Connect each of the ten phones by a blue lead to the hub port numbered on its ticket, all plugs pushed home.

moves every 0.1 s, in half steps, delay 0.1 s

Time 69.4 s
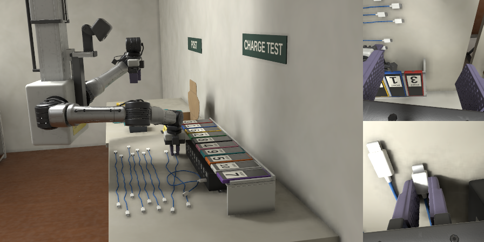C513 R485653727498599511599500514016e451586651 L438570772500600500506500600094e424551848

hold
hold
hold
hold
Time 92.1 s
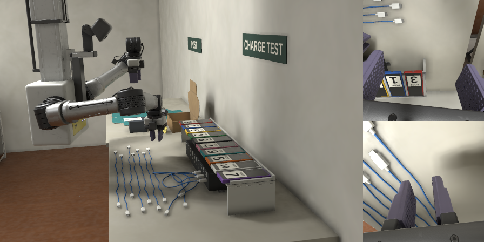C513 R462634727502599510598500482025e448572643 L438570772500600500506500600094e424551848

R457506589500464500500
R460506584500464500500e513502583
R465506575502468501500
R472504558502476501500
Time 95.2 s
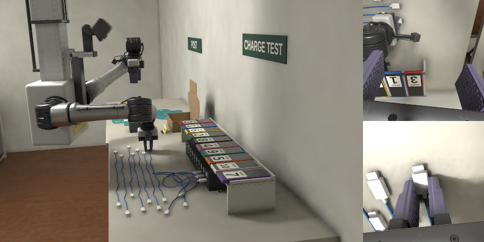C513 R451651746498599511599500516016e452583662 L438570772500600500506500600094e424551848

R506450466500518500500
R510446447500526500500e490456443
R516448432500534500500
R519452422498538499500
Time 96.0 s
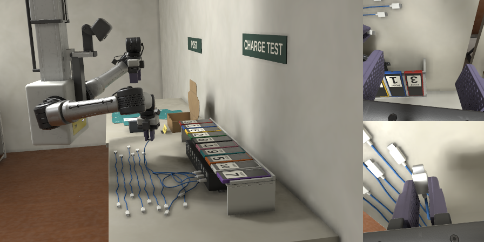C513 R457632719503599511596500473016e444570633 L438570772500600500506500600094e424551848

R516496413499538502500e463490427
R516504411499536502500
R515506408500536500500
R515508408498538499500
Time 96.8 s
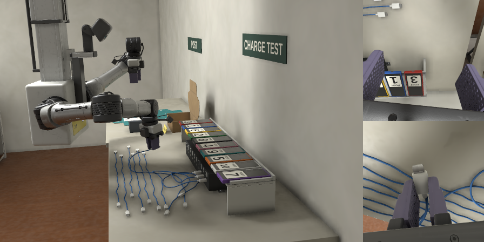C513 R464633680508599508567500426016e425571602 L438570772500600500506500600094e424551848

R524514419500538500500
R534522422500538500500
R543528425498538499500
R552534432498536499500
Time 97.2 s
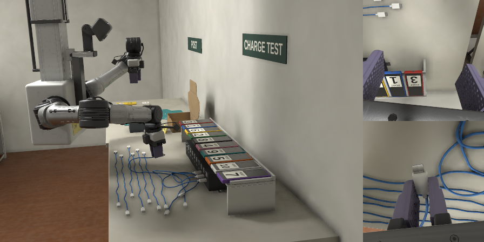C513 R470637662510599505543501410016e418575595 L437570772500600500506500600094e424551848

R558538440500536500500
R557534454500530500500
R555526470499522498500e520508516
R547516489499512498500
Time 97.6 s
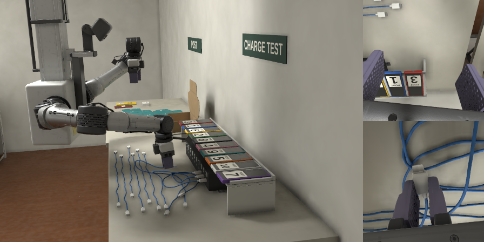C513 R482644651510599502519500402016e420578596 L438570772500600500506500600094e424551848

R535506500
R518502501
hold
R500500500
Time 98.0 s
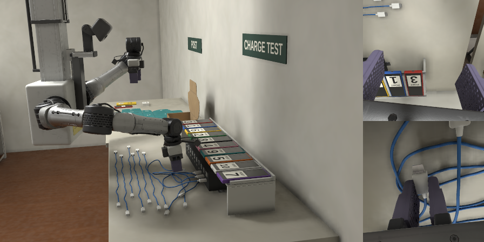C513 R488646650511599501516500401016e423579598 L438570772500600500506500600094e424551848

hold
hold
R510500503
R524500505
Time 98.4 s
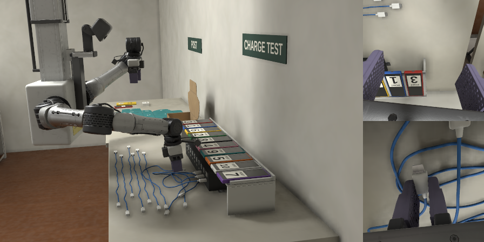C513 R488646650511599501516500401016e423579599 L438570772500600500506500600094e424551848

R539500508
R548500508
R546500507
R538500507
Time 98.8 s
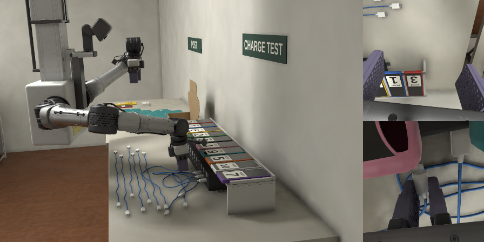C513 R497646652511599502516500401016e429580605 L438570772500600500506500600094e424551848

R525500506
R518500503
R516500503
R516500501
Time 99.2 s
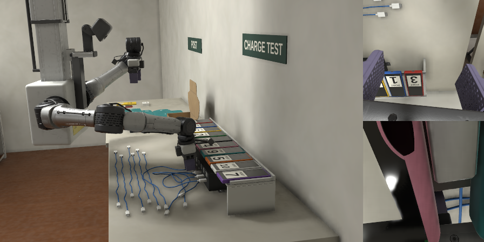C513 R502646653511599501516500401016e432581608 L438570772500600500506500600094e424551848

R518500501
R524500503
R528500504501500498500
R532500505
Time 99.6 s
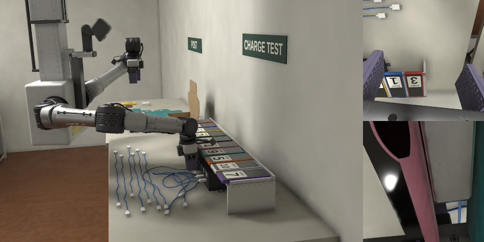C513 R503646653509600501516500401016e433581610 L437570772500600500506500600094e424551848

hold
R520500504
R508500500
R498500499
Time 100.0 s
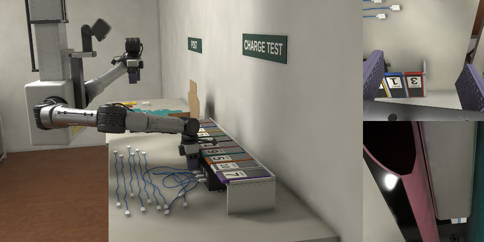C513 R504646653509600501516500401016e433581610 L437570772500600500506500600094e424551848

R496500501
R496498501
hold
hold
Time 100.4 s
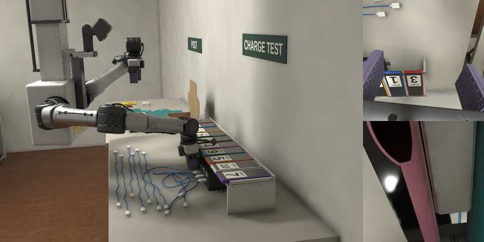C513 R504646653511599502516500401016e432581609 L438570772500600500506500600094e424551848

R498500499
hold
hold
hold
R498500499
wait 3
R500500500
hold
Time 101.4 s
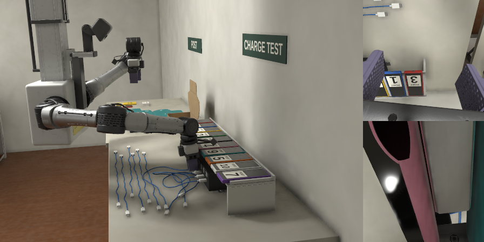C513 R504646653511599502516500401016e432581609 L438570772500600500506500600094e424551848

hold
hold
R500500500500500500510
R500500500500500500508
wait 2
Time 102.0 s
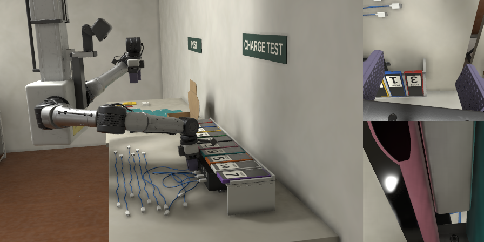C513 R504646653511599502516500401023e432581609 L438570772500600500506500600094e424551848

R498498499
R494488498
R488474498
R479460506500496500500
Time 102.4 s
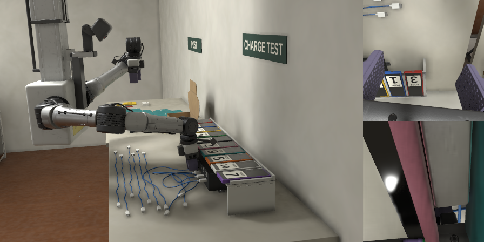C513 R503644653511599502516500401024e431580608 L438570772500600500506500600094e424551848

R472454517500490500500
R466460536500480500500
R461470555500470500500
R458476565499464502500
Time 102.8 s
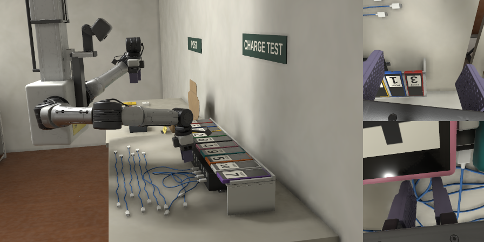C513 R497636658511599503527500404024e429576606 L438570772500600500506500600094e424551848

R457480567499462502500
R457484568500464500500
R454486570500464500500e511484518
R455490568500464500500
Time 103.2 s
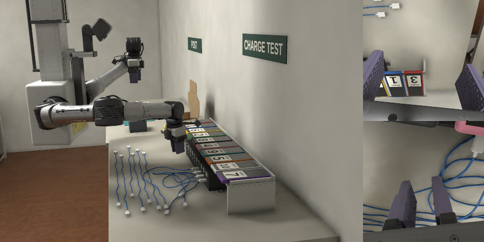C513 R487631673510599505552499415024e431573609 L438570772500600500506500600094e424551848

R457496567502464501500
R457500567501464502500
R457502568499462502500
R457504568500462500500
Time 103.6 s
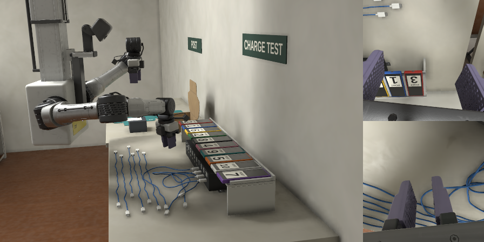C513 R478630687507599508574500433024e435572615 L438570772500600500506500600094e424551848

R457506568500464500500
R455508568500464500500
R455508568502464501500e523496542
R457508568502464501500
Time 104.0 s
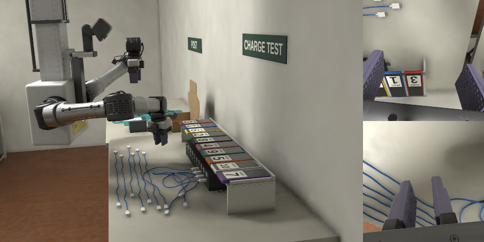C513 R468632702505599509590500456024e440572623 L438570772500600500506500600094e424551848

R457506567500464500500
R455506568500464500500
R455506568500464500500
R455508568500464500500
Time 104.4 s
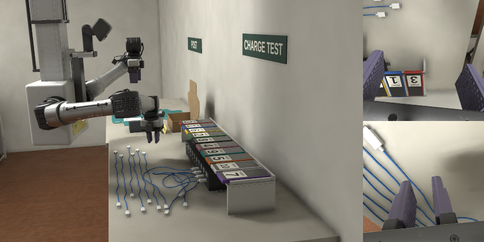C513 R458633717502599510598500482024e446573635 L438570772500600500506500600094e424551848

R457508567500464500500
R461506559500468500500
R466504552500472500500
R474504538502478501500
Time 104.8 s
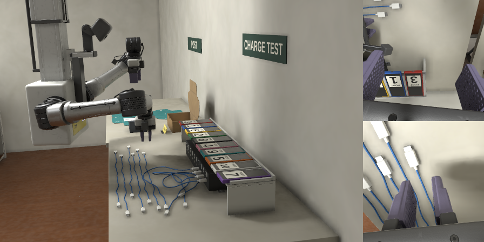C513 R450635731500599510600500507024e450574647 L438570772500600500506500600094e424551848

R484502525502486501500
R492502512500494500500
R497500503
hold
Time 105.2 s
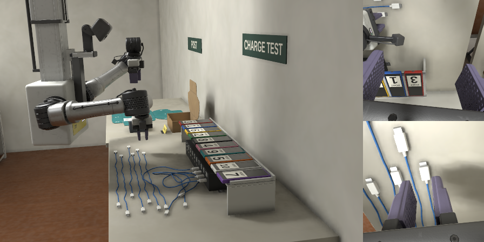C513 R446635736499599510599500516024e450575651 L438570772500600500506500600094e424551848

hold
R502512494
R503528488
R504544480e500520487
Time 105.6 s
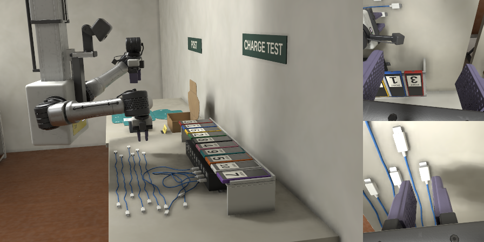C513 R447638735499599510599500516024e450576650 L438570772500600500506500600094e424551848

R504554474e499528483
R504554478e500532487
R502546488e500526492
R502534494
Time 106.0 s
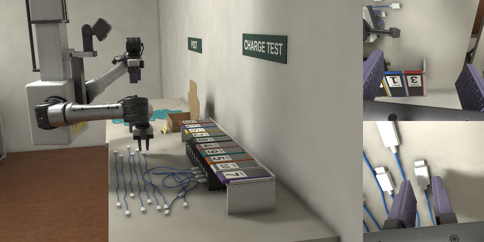C513 R447649730499599510599500516024e450582647 L438570772500600500506500600094e424551848

R501528498
R500516500
R500504500499498502500
hold
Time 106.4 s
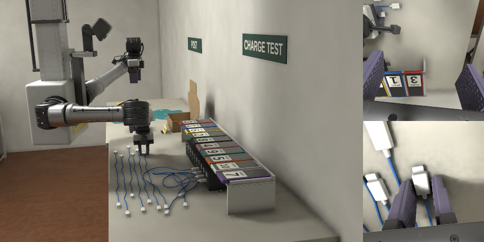C513 R447653730498599510599500517024e450585647 L438570772500600500506500600094e424551848

R500500500500500500476
hold
hold
hold
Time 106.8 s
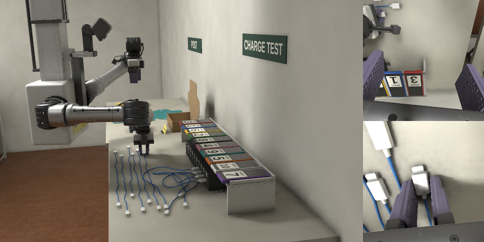C513 R447653730498599510599500517016e450585647 L438570772500600500506500600094e424551848

hold
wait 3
R498486499
R497472495500502500500
R502458488500508500500
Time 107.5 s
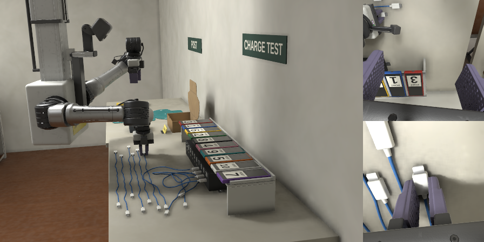C513 R447651730498599510599500517016e450583646 L438570772500600500506500600094e424551848

R505452476500516500500
R511450464500526500500
R516450453500534500500
R520452446500538500500
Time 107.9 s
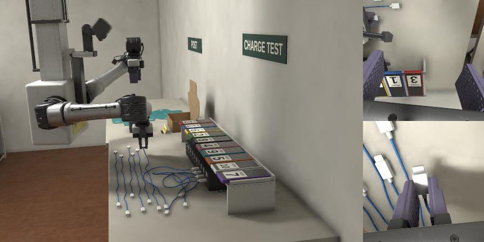C513 R449641724500599511600500501016e447576638 L438570772500600500506500600094e424551848

R522458442499538502500e474468446
R520468439499538502500
R521478437500538500500
R521488437498536499500
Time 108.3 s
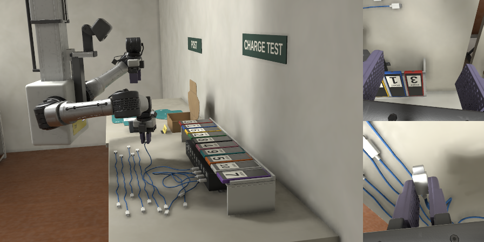C513 R453632711502599510596501473016e441571625 L438570772500600500506500600094e424551848

R520494439498536499500
R521500437500538500500
R520504433500538500500
R519508429500538500500e464498452
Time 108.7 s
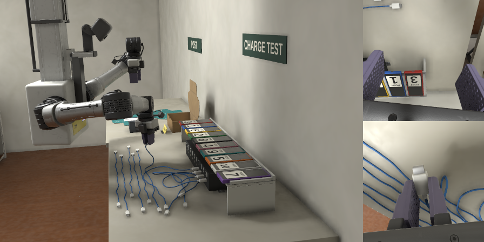C513 R458631697505599509585500447016e434571613 L438570772500600500506500600094e424551848

R521510429500536500500e464500454
R522510432500536500500
R525512437500538500500
R527514439498538499500
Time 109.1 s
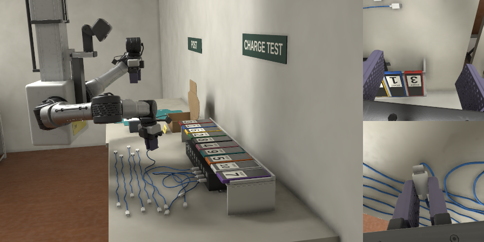C513 R462633682508599508567501425016e427573604 L438570772500600500506500600094e424552848

R530518440498538499500
R537524444500538500500
R543528448500536500500
R548532452500536500500
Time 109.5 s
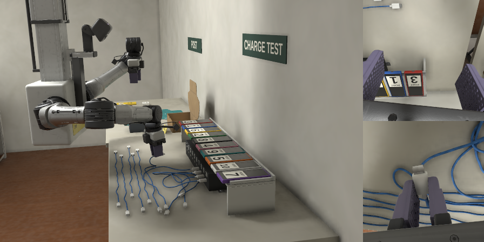C513 R470638670509599505543501410016e423576599 L438570772500600500506500600094e424552848

R550534459500536500500
R551530469500530500500e512510510
R551522482498522499500
R544514492498512499500
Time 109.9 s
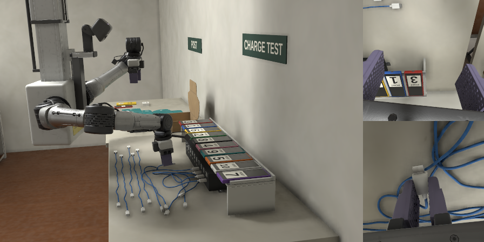C513 R480644661510600503520501402016e425579601 L437570772500600500506500600094e424551848

R534508500
R518502503501500498500
hold
hold
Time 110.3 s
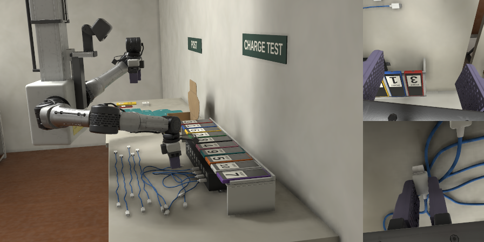C513 R486646661510599502516500401016e427580603 L438570772500600500506500600094e424551848

hold
hold
R512500502
R524500503
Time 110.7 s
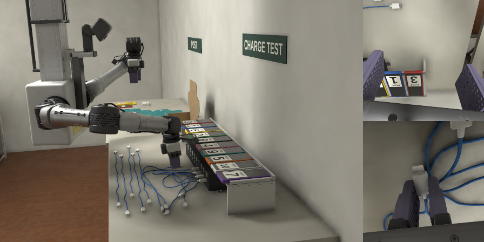C513 R487646661510599502516500401016e428580603 L437570772500600500506500600094e424551848

R538500507
R547500510
R546500507
R538500505
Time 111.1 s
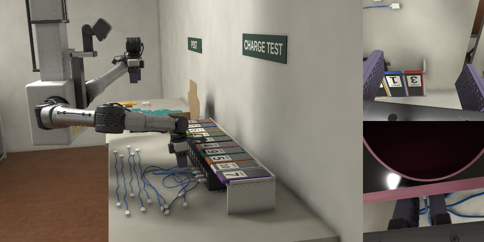C513 R496646663510599502516500401016e432581609 L438570772500600500506500600094e424551848

R526500504
R518500503
R516500503
R516500503
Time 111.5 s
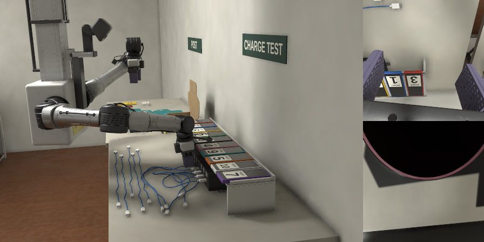C513 R501646664510599502516500401016e435582612 L437570772500600500506500600094e424551848

R518500503
R524500503
R528500504
R530502505
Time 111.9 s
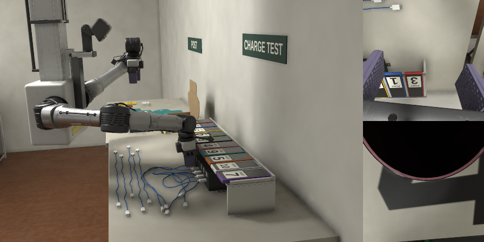C513 R502646664509600502516500401016e436582614 L437570772500600500506500600094e424551848

R526502504
hold
R510500501
R498500499
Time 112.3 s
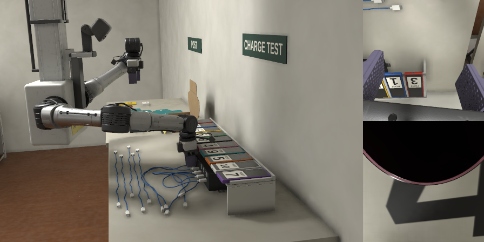C513 R503646664509600502516500401016e436582614 L437570772500600500506500600094e424551848

R496500499
R496500501
hold
hold
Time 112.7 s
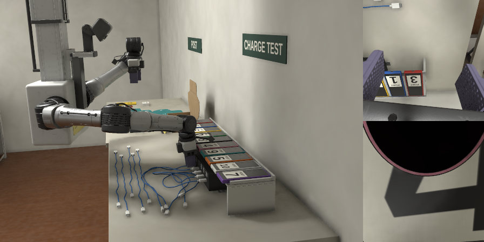C513 R503646664511599502516500401016e436582613 L438570772500600500506500600094e424551848

R500500500
R498500499
hold
hold
R500500500
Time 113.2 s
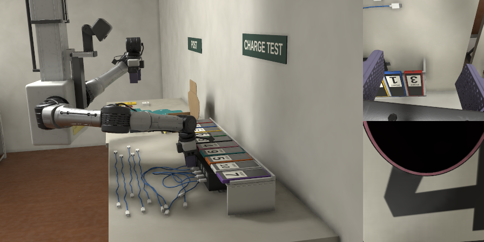C513 R503646664511599502516500401016e435582613 L438570772500600500506500600094e424551848

hold
hold
hold
R498500499500500500510
R498500499500500500509
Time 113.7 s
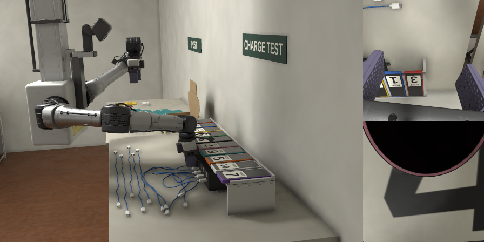C513 R503646664510599502516500401016e436582613 L438570772500600500506500600094e424551848

hold
hold
hold
R498492499
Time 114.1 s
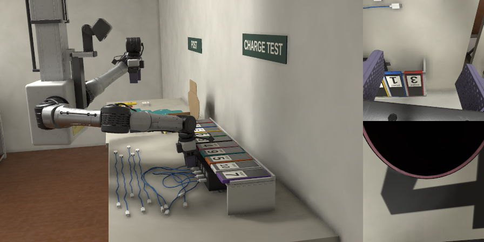C513 R502646664510599502516500401025e435582613 L438570772500600500506500600094e424551848

R492480500
R482466503500498500500
R474454511500492500500
R464454529500484500500
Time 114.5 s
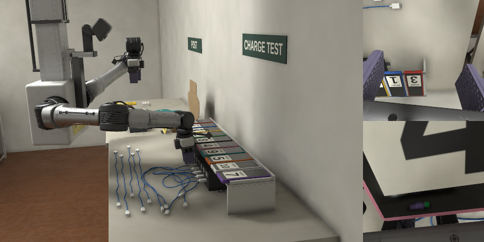C513 R499639665511599502519500402025e434579611 L438570772500600500506500600094e424551848

R457466552500472500500
R453476565500464500500
R450480569499464502500
R450482571499464502500
